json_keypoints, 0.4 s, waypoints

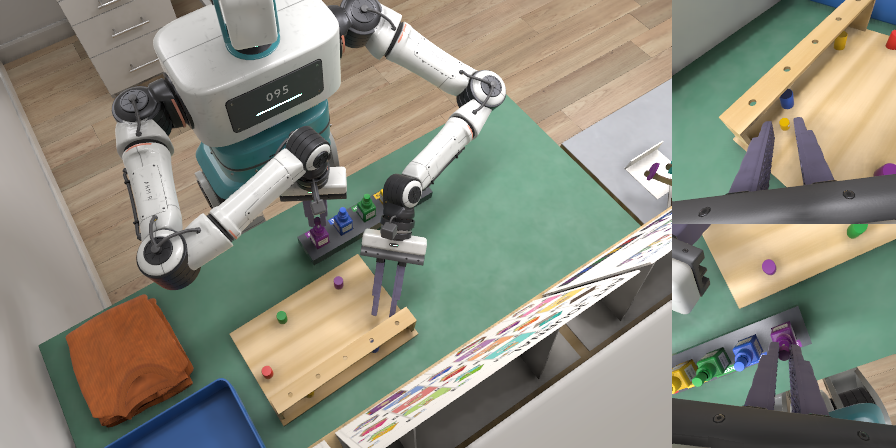R 308 -19 131, 0 0 -100, -48 -87 0, 14. L 532 8 54, 55 -50 -67, -67 -74 0, 26. Base. Camera 836 -251 1178, -42 22 -88, 51 86 -3
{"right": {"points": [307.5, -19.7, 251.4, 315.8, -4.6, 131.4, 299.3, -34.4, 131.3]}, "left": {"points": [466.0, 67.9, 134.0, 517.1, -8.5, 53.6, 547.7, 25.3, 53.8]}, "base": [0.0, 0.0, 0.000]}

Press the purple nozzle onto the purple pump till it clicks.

{"right": {"points": [307.6, -20.2, 248.9, 312.6, -11.2, 128.9, 302.9, -28.7, 128.8]}, "left": {"points": [467.3, 67.0, 132.4, 518.4, -9.5, 52.0, 549.0, 24.4, 52.2]}, "base": [-0.1, 0.0, 0.000]}
